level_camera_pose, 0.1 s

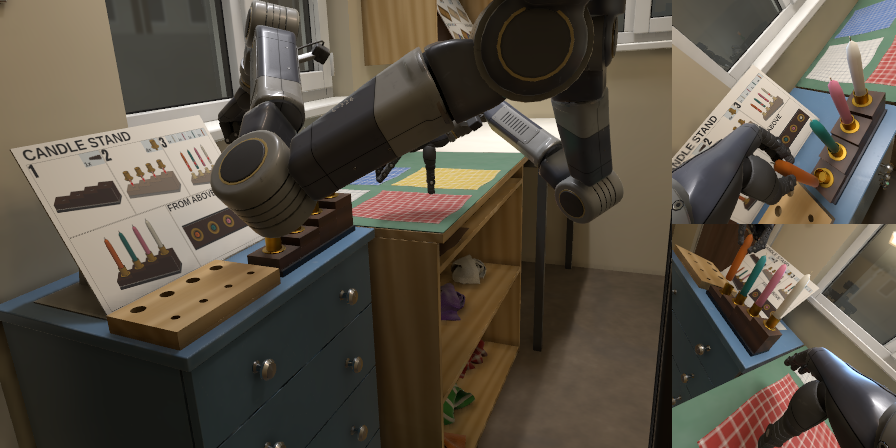R 135 279 1206, -31 95 0, -95 -31 1, 96, tips 15 -12 123, 21 106 124, 4 106 125, -13 107 122, -28 104 102. L -144 160 938, 0 100 0, 59 0 -80, 12, tips 15 -31 124, 24 -58 126, 6 -59 125, -10 -43 56, -22 -42 50. Base. Camera 1121, -2 29 96, 100 8 0
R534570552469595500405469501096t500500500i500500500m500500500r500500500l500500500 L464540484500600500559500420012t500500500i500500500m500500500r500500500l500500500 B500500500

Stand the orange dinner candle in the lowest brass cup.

L465540487500600500559500420000t503482494i497511496m500507497
